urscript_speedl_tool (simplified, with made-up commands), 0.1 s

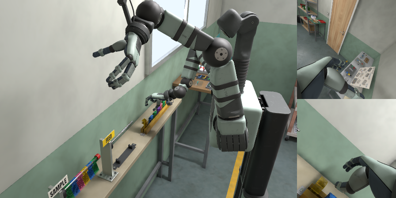R 19 753 1292, -44 90 3, -80 -41 44, 39, tips 12 13 104, 20 65 106, 6 65 105, -9 34 55. L -107 225 576, -86 43 -29, -45 -36 81, 81, tips 13 10 103, 18 -89 104, 3 -89 105, -11 -90 102. Base. Camera 1774, 0 48 88, 100 -1 0

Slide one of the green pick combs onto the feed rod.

right: speedl(in_tool([-0.220, -0.040, 0.077, 0.00, -0.39, -0.16]), a=5)
right: rq_move(131)
right: set_thumb([0.000, 0.000, 0.000])
right: set_index([0.000, 0.000, 0.000])
right: set_middle([0.000, 0.000, 0.000])
right: set_ring([0.000, 0.000, 0.000])
left: speedl(in_tool([-0.001, 0.000, -0.004, 0.00, 0.00, 0.00]), a=5)
left: rq_move(0)
left: set_thumb([0.000, 0.000, 0.000])
left: set_index([0.000, 0.000, 0.000])
left: set_middle([0.000, 0.000, 0.000])
left: set_ring([0.000, 0.000, 0.000])
set_base([0.000, 0.000, 0.00])
